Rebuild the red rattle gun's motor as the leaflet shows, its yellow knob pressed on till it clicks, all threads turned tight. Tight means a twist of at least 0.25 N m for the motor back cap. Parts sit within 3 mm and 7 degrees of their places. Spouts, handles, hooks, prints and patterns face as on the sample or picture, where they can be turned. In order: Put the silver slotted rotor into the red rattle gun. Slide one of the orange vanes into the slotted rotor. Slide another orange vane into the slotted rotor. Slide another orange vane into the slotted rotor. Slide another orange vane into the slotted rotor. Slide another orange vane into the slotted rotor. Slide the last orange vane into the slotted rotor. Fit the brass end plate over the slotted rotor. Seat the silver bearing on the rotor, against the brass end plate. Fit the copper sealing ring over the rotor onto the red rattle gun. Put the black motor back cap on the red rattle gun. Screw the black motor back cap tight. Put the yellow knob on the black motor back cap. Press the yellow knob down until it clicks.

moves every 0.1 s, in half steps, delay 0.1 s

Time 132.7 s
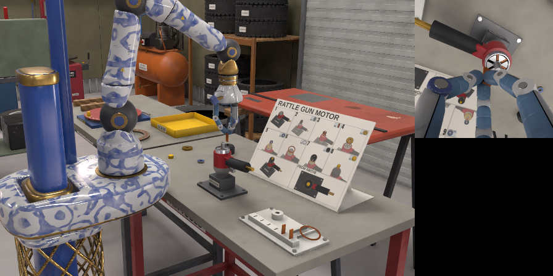C518 R519605609501600501451500587002t500490647i507504647m492504647e449505588

hold
hold
hold
R500502500
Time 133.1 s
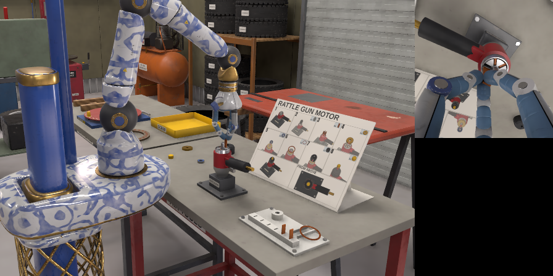C518 R518609609500600500448499586002t500490647i507504647m492504647e452505589

R498504501499502498500
R497508502497504500500
R497510502
R500512500
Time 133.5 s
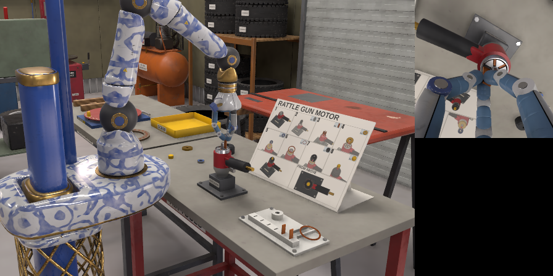C518 R518611610500600499450501587002t500490647i507504647m492504647e452505589

R502512499
R500512500500498500500
R500512500
R500510500500496500500
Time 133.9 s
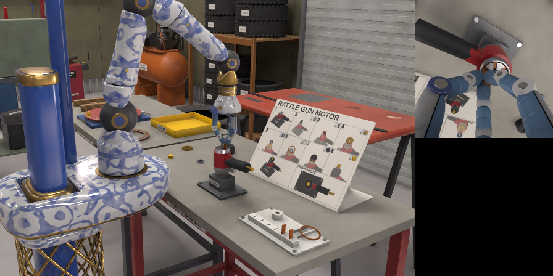C518 R518613610500600499449501586002t500490647i507504647m492504647e453505589

R500510500
R500510500500498500500
R500512500
R500512500
